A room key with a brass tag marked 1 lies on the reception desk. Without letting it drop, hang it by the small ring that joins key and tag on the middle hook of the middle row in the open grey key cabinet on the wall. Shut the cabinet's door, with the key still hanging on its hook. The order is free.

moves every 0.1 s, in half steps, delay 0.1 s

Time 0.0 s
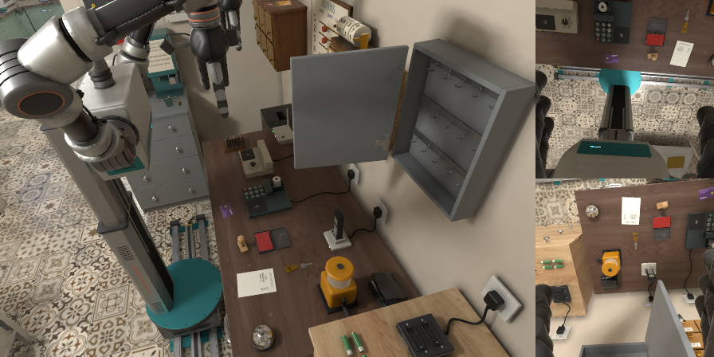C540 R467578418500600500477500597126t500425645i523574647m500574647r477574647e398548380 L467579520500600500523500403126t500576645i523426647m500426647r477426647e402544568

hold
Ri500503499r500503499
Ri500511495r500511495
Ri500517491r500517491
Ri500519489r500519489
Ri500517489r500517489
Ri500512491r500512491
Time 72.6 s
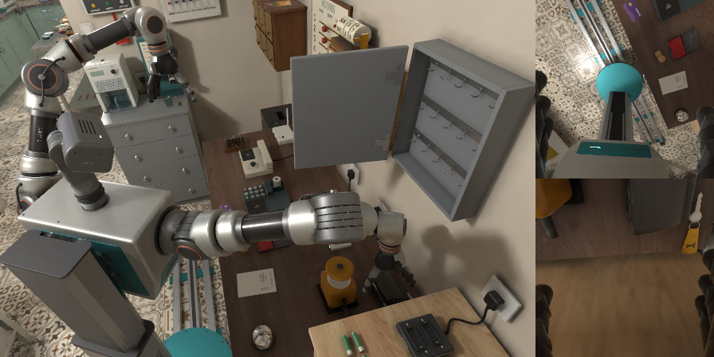C540 R576738393505598480597500524126t500425645i523574647m500574646r477574647e525624362 L410617502500600500596500472126t500576645i523426647m500426647r477426647e336582470

hold
hold
R500502500
R503504500t500504500i500496500m500496500r500497500
R515510497t500509500i500491500m500491500r500491500
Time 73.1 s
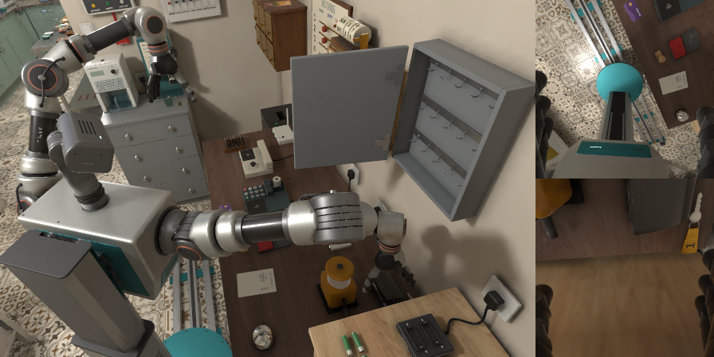C540 R576738393505598480597500524126t500425645i523573647m500573647r477573647e525624362 L410617502500600500596500472126t500576645i523426647m500426647r477426647e336581470

R528520495t500512500i500488500m500488500r500489500
R542530494t500511500i500489500m500489500r500490499
R553536493t500508500i500489500m500489500r500490499
R553540493t500507500i500489500m500489500r500490500
R548540493t500506500i500489500m500489500r500489500
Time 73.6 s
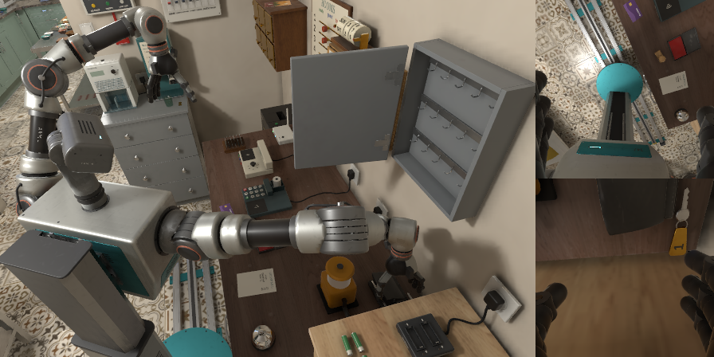C540 R588746391504598480597501523098t500439646i523556647m500555647r477556647e530637363 L410617502500600500596500472126t500576645i523426647m500426647r477426647e336581470

R541540495t500506500i500489500m500489500r500488500
R535540496t500507499i500489500m500489500r500489500
R527542496t500508499i500496500m500495500r500496500
R521542497t500509499i500495500m500495500r500495500
R518542497t500509500
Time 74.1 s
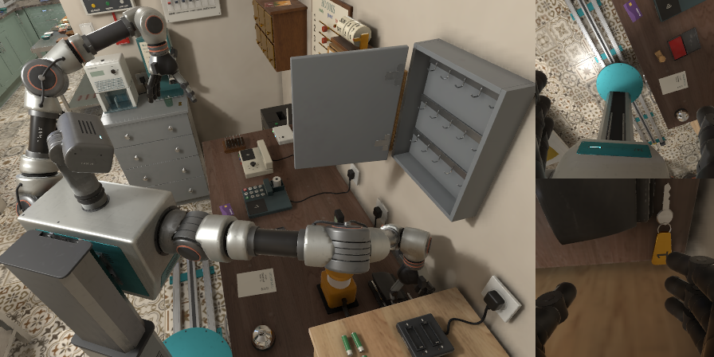C540 R597757390504598480597501524077t500449645i523544647m500543647r477544647e533653364 L410617502500600500596500472126t500576645i523426647m500426647r477426647e336581470

R517538499t500502500r500498500
R513530500t500514499i500491499m500491499r500491499
R510522501t500503500i500499500m500499500r500499500
R506512500t500504500m500501500
hold
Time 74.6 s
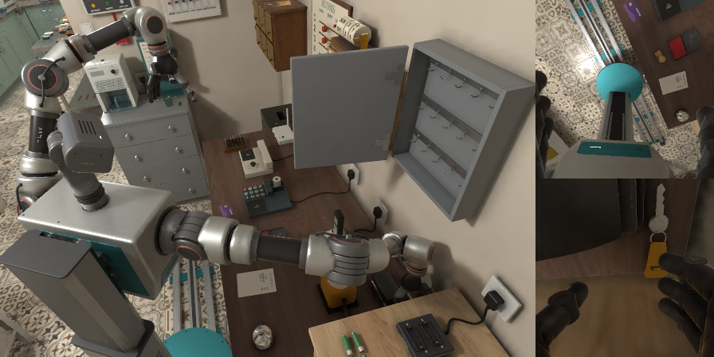C540 R600765390505598480597500524063t500458645i523539647m500539647r477540647e533663365 L410617502500600500596500472126t500576645i523426647m500426647r477426647e336581470

hold
hold
Rt500511500i500489500m500497500r500489500
Rt500516500i500489502r500489502
Ri500481497r500481497
Ri500481496r500481496
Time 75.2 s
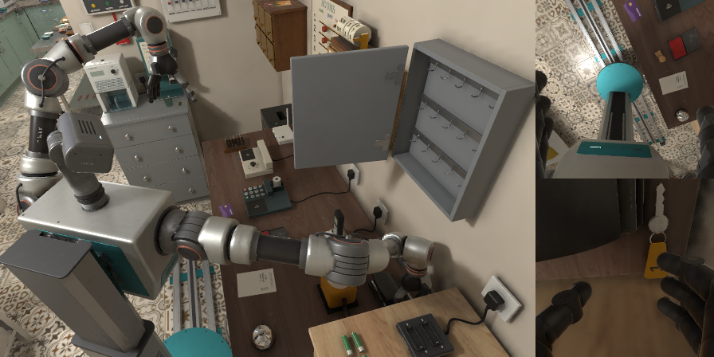C540 R600765390505598480597500524054t500467645i523532648m500539647r477533648e533663365 L410617502500600500596500472126t500576645i523426647m500426647r477426647e336581470

Ri500481495r500481495
Ri500482494r500482494
Ri500483492r500483492
Ri500483491r500483491
Ri500484490r500484490
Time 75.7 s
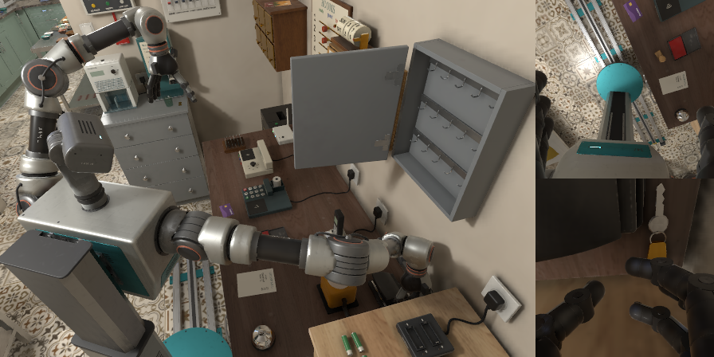C540 R600765390505598480597500524047t500473645i523504639m500538647r477505639e533663365 L410617502500600500596500472126t500576645i523426647m500426647r477426647e336581470

Ri500485489r500485489
Ri500486489r500486489
Ri500487488r500487488
Ri500491491r500491491
R503504500i500493491r500492491
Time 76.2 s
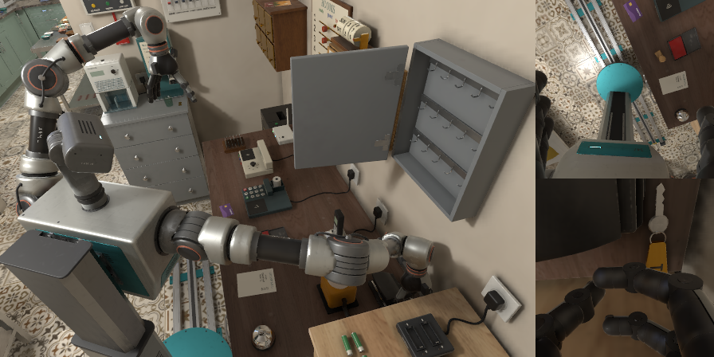C540 R600765390505598480597500524047t500473645i523483623m500538647r477484623e533663365 L410617502500600500596500472126t500576645i523426647m500426647r477426647e336581470

R506508500i500496493r500495492
R507510501i500497494
R507510501500500497500i500498495r500499495
R506510500i500499495r500499495
R504510498i500500495r500500495
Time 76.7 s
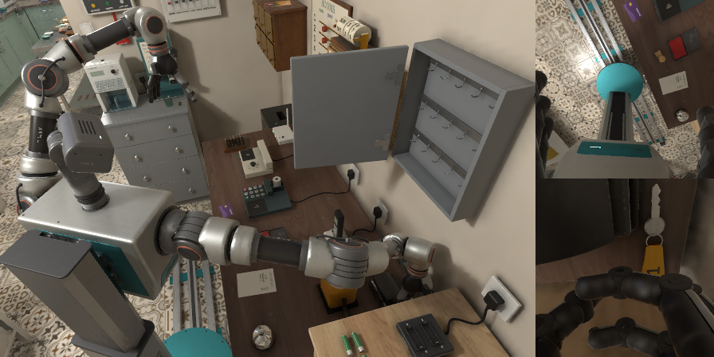C540 R601767390506598480597499523047t500473645i523478613m500538647r477478613e533667366 L410617502500600500596500472126t500576645i523426647m500426647r477426647e336581470

R506508500i500500495r500500495
R507508501i500500495r500500495
R507510501501500498500t500501500i500500495r500500495
R506512500t500503498i500500495r500500495
R507510498t500504497i500500495r500500495
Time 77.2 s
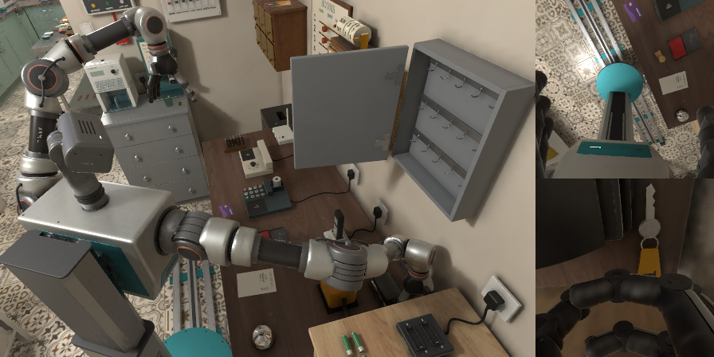C540 R603769390506598480597498524045t500475644i523477605m500538647r477477605e533671366 L410617502500600500596500472126t500576645i523426647m500426647r477426647e336581470

R506508500t500503498i500500495r500500495
R506510500t500502498i500501496r500501496
R506510500t500502498i500501496r500501496
R507510501500500497500t500502498
R504510501t500502498
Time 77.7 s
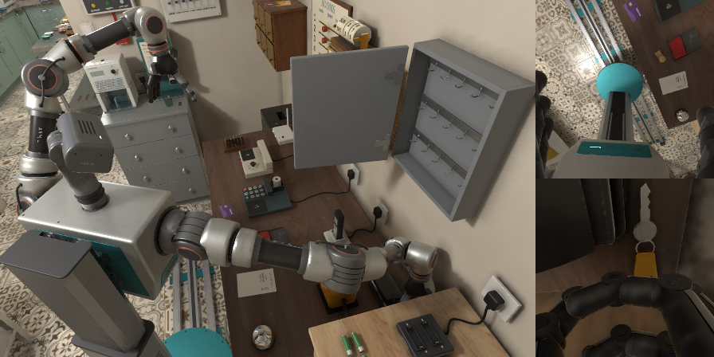C540 R605772389507598480597498523041t500479641i523478598m500538647r477478598e532675368 L410617502500600500596500472126t500576645i523426647m500426647r477426647e336581470

R504510501t500503498
R506510500t500503497
R506510500
R504512501
R504510501
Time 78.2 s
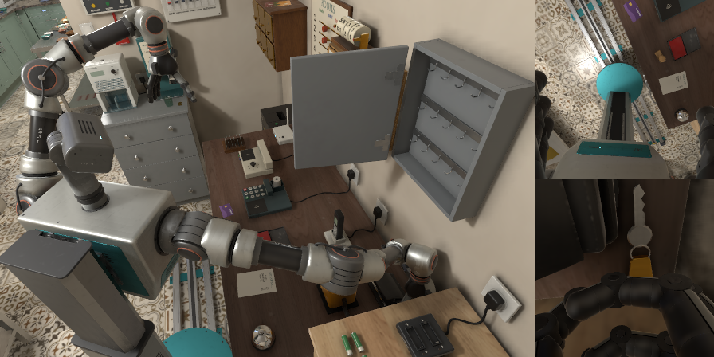C540 R606774390507598480597497524038t500482638i523478598m500538647r477478597e532679369 L410617502500600500596500472126t500576645i523426647m500426647r477426647e336581470

R502510501
hold
Rt500500501
R501500498
hold
Rt500495501i500501506r500501506
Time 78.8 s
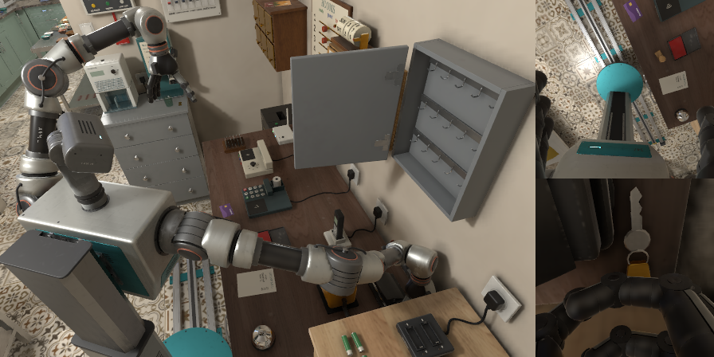C540 R607776390508598480597497524037t500483638i523478598m500537647r477478597e531682371 L410617502500600500596500472126t500576645i523426647m500426647r477426647e336581470

Rt500494501i500503508r500503508
Rm500501500
Rt500496500i500502507r500502507
Ri500501505
Ri500500505r500500505
Ri500500505r500500505
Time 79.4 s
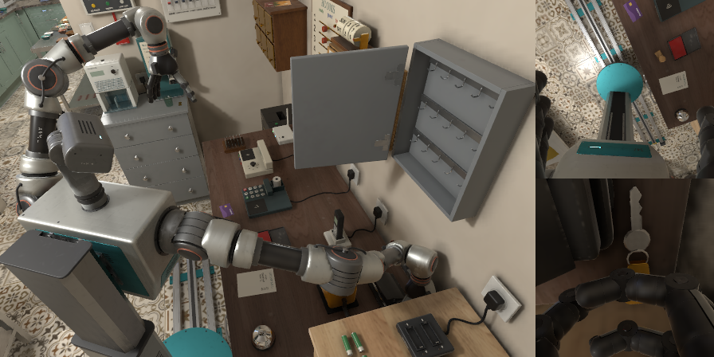C540 R607776390508598480597497524043t500477638i523481608m500537647r477481608e531681370 L410617502500600500596500472126t500576645i523426647m500426647r477426647e336581470

Ri500500505m500502500r500500505
Ri500500505r500500505
Rm500502499
Rr500500502
Ri500500501
hold
Rt500499501m500502500
R502500501502500494500t500494504m500502501
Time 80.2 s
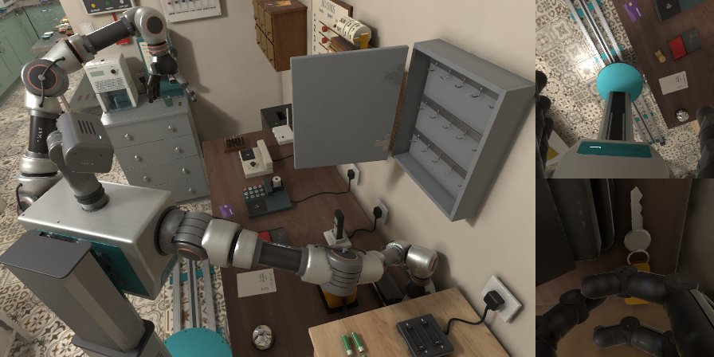C540 R607776390508598480597497524044t500475640i523481616m500537646r477481615e531681370 L410617502500600500596500472126t500576645i523426647m500426647r477426647e336581470

R502502501503500487500t500492505
R500500500502500488500m500502502
Rm500500501
Rm500499500
R500502500m500498499
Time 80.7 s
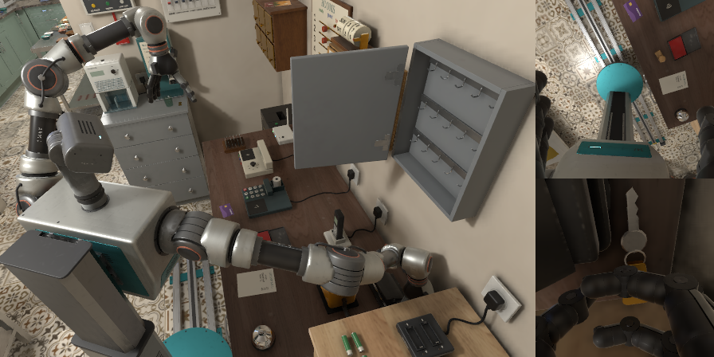C540 R607777390515597482597490524054t500468644i523481616m500540648r477481615e532677367 L410617502500600500596500472126t500576645i523426647m500426647r477426647e336581470

hold
R498502499500500503500
R497502500500500506500
R496504502499500507500
R495508503499500507500
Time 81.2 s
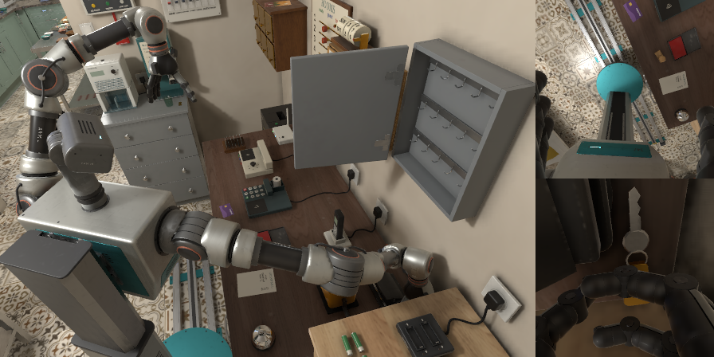C540 R606777390512598482597492523053t500467645i523481616m500538647r477481615e532679368 L410617502500600500596500472126t500576645i523426647m500426647r477426647e336581470

R499508502
R500510500
R500510500t500500501
R500512500
hold
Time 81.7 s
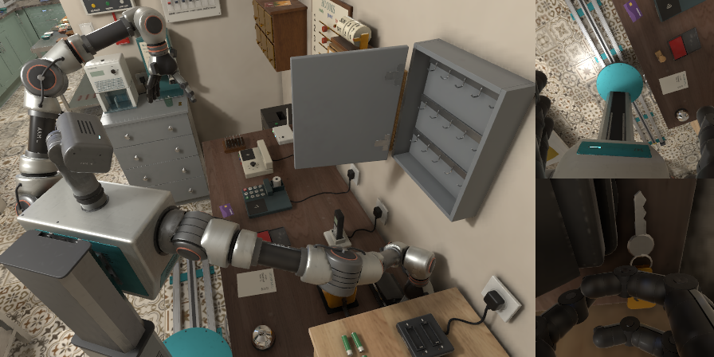C540 R606778390509598481597495524052t500468644i523481616m500538647r477481615e531681370 L409617502500600500596500472126t500576645i523426647m500426647r477426647e336581470

Rt500499502
Rt500498502
Rt500497502
Rt500496501
R501510498500500500500 L506500500
R501508498499500502500t500495500
R501506498499500502500t500494500
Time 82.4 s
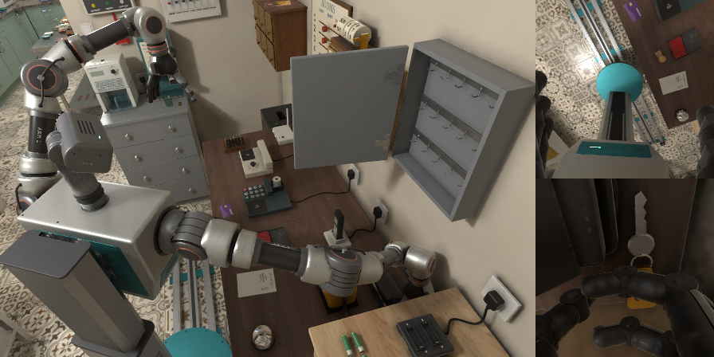C540 R606777390508598481597497523052t500468645i523481616m500538647r477481615e531682370 L410617502500600500596500472126t500576645i523426647m500426647r477426647e336581470

Rt500494499
Rt500494499
Rt500496499
Rt500496500m500495500
R500504500m500492502
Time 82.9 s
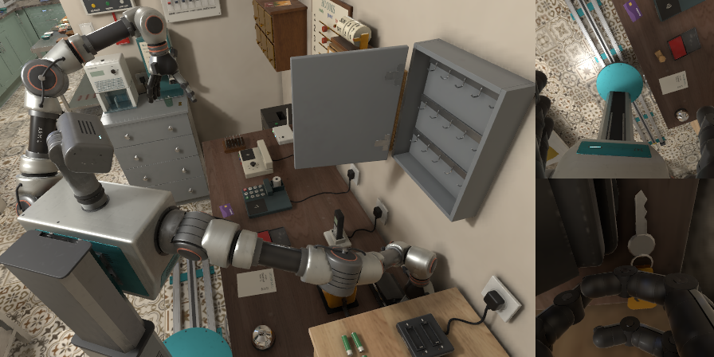C540 R606778390507598481597497523055t500464644i523481616m500537647r477481615e531682370 L410617502500600500596500472126t500576645i523426647m500426647r477426647e336581470

Rt500509501m500491501
Rt500513502m500491501
Rm500489499
Rm500489499
Rm500489499
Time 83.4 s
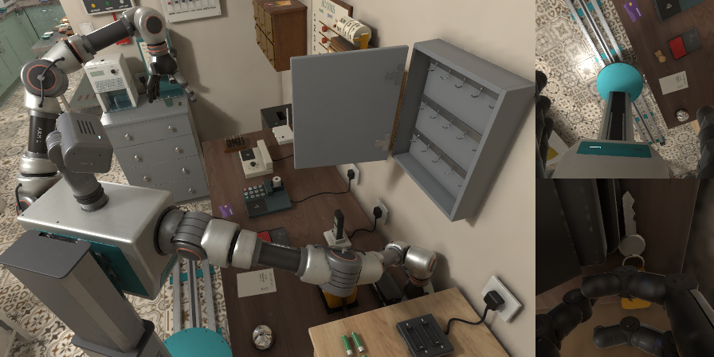C540 R605777390507598481597497523036t500472646i523481616m500526648r477481615e531682370 L410617502500600500596500472126t500576645i523426647m500426647r477426647e336581470

Rm500490499
Rm500490499
Rm500489498
Rm500489497
Rm500488496
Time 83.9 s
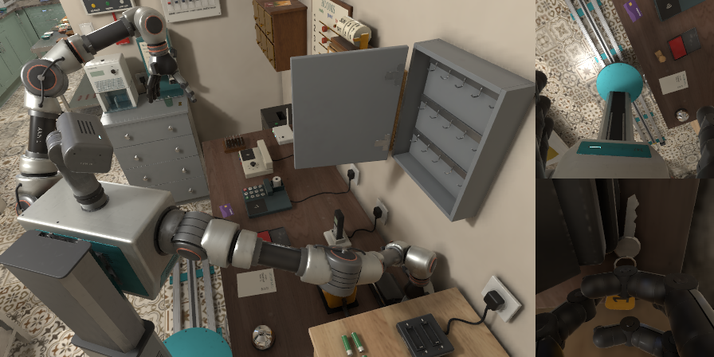C540 R606777390507598481597497523018t500474646i523481616m500510646r477481615e531682370 L410617502500600500596500472126t500576645i523426647m500426647r477426647e336581470

Rm500488496
Rm500489496
Rm500489496
R502504501m500486494
R500496500m500485493
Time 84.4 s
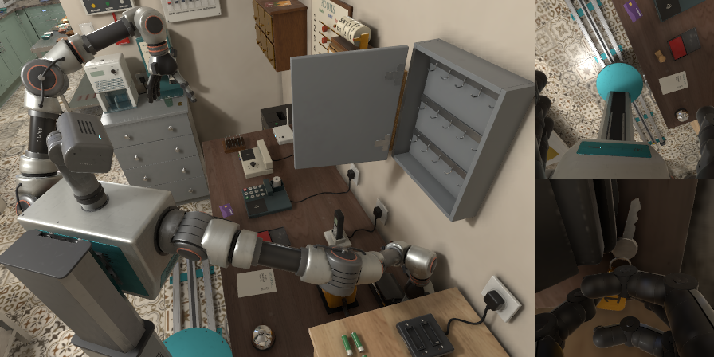C540 R606777390507598481597497523014t500474646i523481616m500505645r477481615e531682370 L410617502500600500596500472126t500576645i523426647m500426647r477426647e336581470

R500492500m500485491
Rm500487492
Rt500505500m500492494
Rt500505499m500497497
Rt500506499m500503500
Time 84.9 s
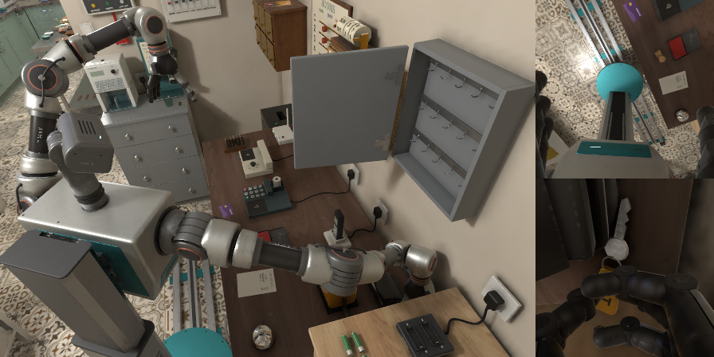C540 R606776390508598481597497523006t500475647i523481616m500498641r477481615e531680370 L410617502500600500596500472126t500576645i523426647m500426647r477426647e336581470

Rt500501497i500497492m500514506r500497492
Rt500500496i500496491m500516506r500496491
Ri500497491m500516505r500497491
Rt500498499i500498492m500513502r500498492
Rt500500501i500500493m500512501r500500493
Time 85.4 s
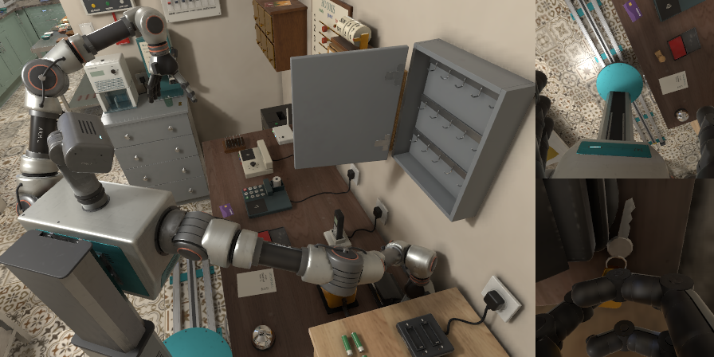C540 R606776390508598481597497523019t500477642i523478607m500514647r477478606e531680370 L410617502500600500596500472126t500576645i523426647m500426647r477426647e336581470

Rt500503500i500500493r500500493
Rt500505498i500501494m500505500r500501495
Rt500506497
Rt500504497
Rt500503496
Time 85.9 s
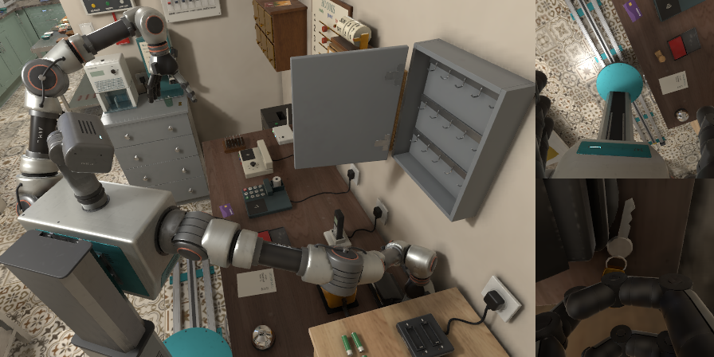C540 R606776390508598481597497524025t500481641i523478598m500524647r477478598e531680369 L410617502500600500596500472126t500576645i523426647m500426647r477426647e336581470

Rt500502498
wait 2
Ri500502509r500502509
Ri500504510r500504510
Ri500503510r500503510
Ri500503508r500503508
Ri500501507r500501507
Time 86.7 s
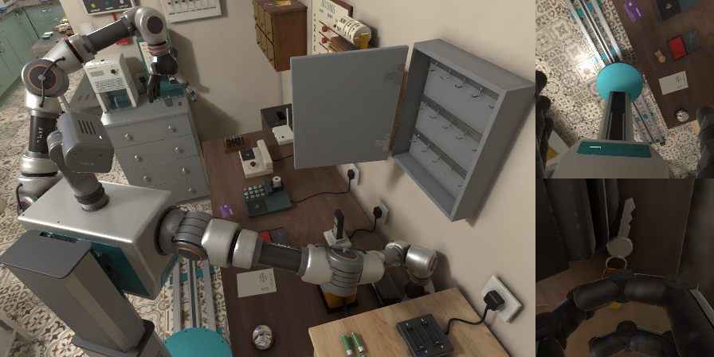C540 R606776390508598481597497523023t500484638i523481607m500524647r477481608e531680369 L410617502500600500596500472126t500576645i523426647m500426647r477426647e336581470

Ri500501507r500501507
Ri500501506r500501506
Ri500501506r500501506
Ri500501506r500501506
hold
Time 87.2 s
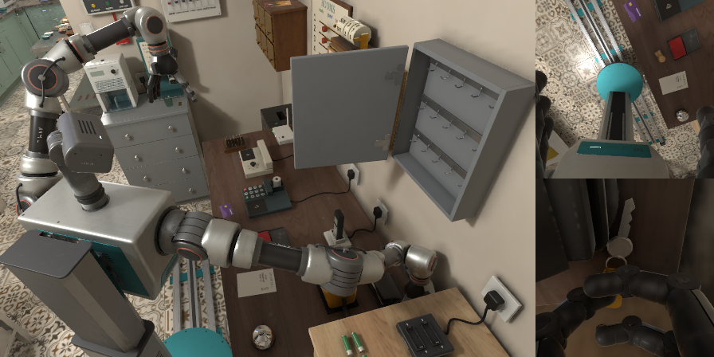C540 R606776390508598481597497524023t500484639i523483618m500524647r477483619e531680369 L410617502500600500596500472126t500576645i523426647m500426647r477426647e336581470

Rt500498501r500501502
Rt500493505
R500500500500502500500t500493505
R497498500504514501500t500494504
R493498499510524503500
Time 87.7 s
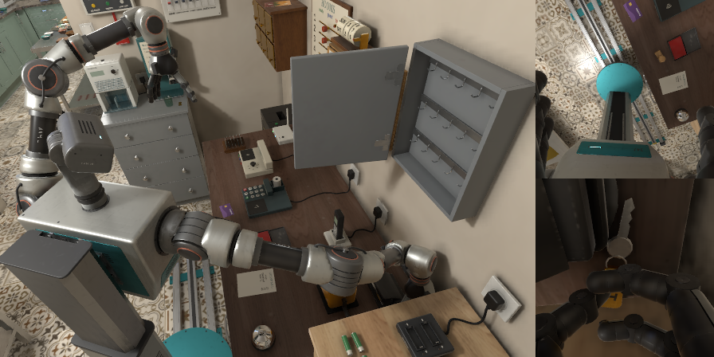C540 R605776390507598482598497519030t500477644i523484621m500524647r477484621e531680370 L410617502500600500596500472126t500576645i523426647m500426647r477426647e336581470

R490496497512528505500
R491496498509528505500
R494498498506518502500
hold
R500500500
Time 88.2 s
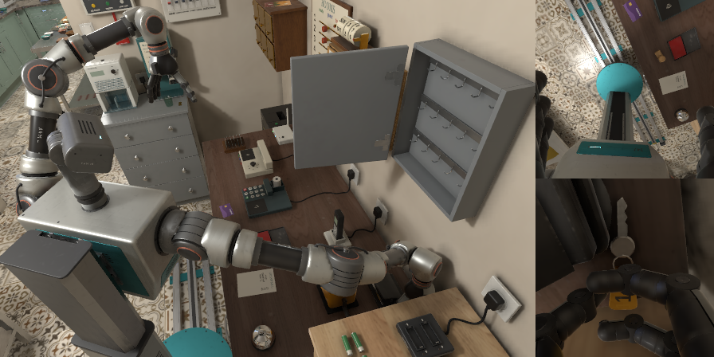C540 R603776390501599488600499501031t500476645i523484621m500524647r477484621e532679368 L410617502500600500596500472126t500576645i523426647m500426647r477426647e336581470

hold
hold
R500502500
R500504500
R500506500
R500506500498500499500
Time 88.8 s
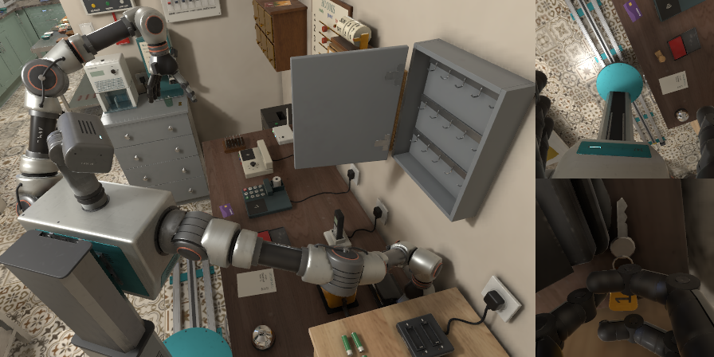C540 R604776390501599488600499501031t500476645i523484621m500524647r477484621e532679369 L410617502500600500596500472126t500576645i523426647m500426647r477426647e336581470

R500508500
R500508500
R500506500501500498500
R500504500
hold
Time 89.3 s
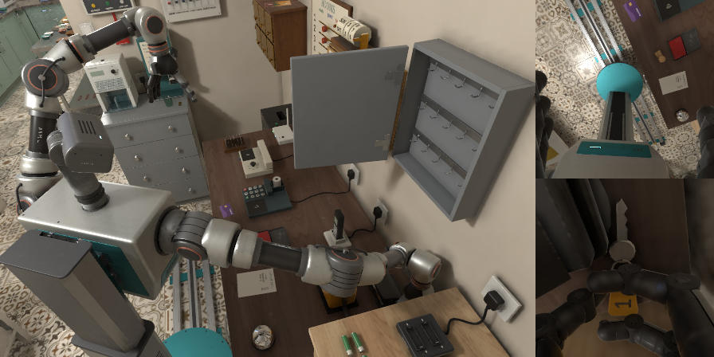C540 R604778390502599488600498501031t500476645i523484621m500524647r477484621e531680369 L410617502500600500596500472126t500576645i523426647m500426647r477426647e336581470

hold
hold
R500504500499500502500t500501500
hold
R501504498500500503500
Rm500500499
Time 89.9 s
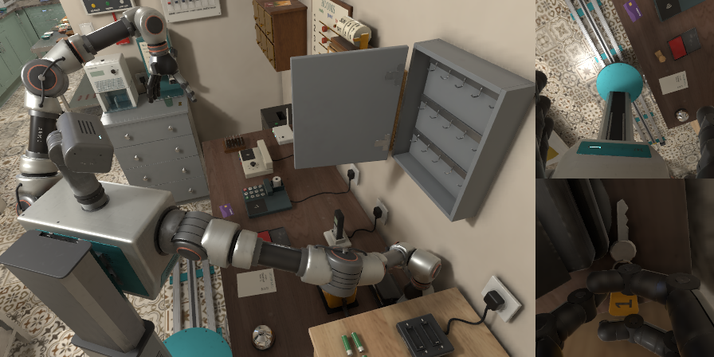C540 R603778390501599488600499501030t500476645i523484621m500524647r477484621e531682370 L410617502500600500596500472126t500576645i523426647m500426647r477426647e336581470

R500504500
R500504500
Rt500499501m500491500
Rt500512500m500492501
Rt500514501m500492501
Rm500490500
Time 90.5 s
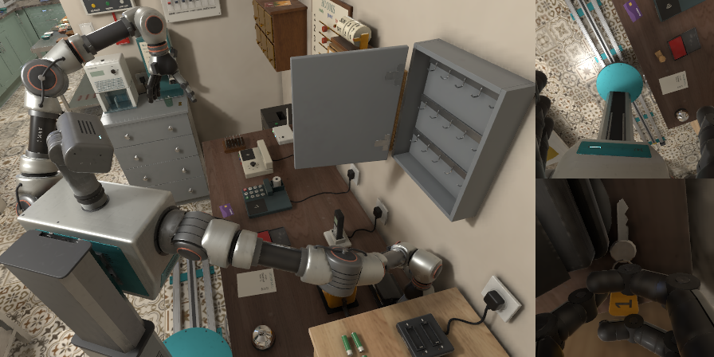C540 R603778390500599488600500501021t500480645i523484621m500518647r477484621e531682370 L410617502500600500596500472126t500576645i523426647m500426647r477426647e336581470

hold
Rm500489498
Rm500488497
hold
hold
Rm500490497
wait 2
R500508500
R500504500
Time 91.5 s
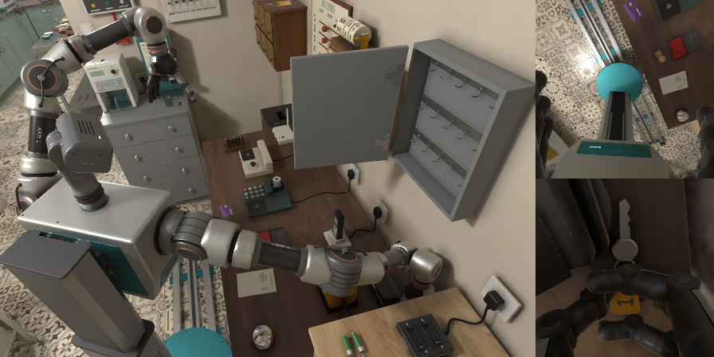C540 R603777390500599488600500501013t500485647i523484621m500515648r477484621e531682370 L410617502500600500596500472126t500576645i523426647m500426647r477426647e336581470

R500502500
R501498498
R500496500
R500496500m500495498
R500496500t500501500m500494498
